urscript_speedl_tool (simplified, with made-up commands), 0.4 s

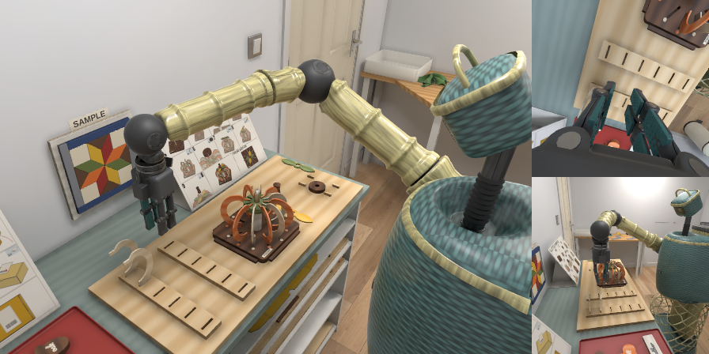R -241 615 747, 1 100 0, 86 -1 -51, 28. Camera 803, 1 54 84, 100 -2 0

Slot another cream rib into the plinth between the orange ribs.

speedl(in_tool([-0.115, -0.027, 0.037, -0.01, 0.00, 0.15]), a=5)
rq_move(191)
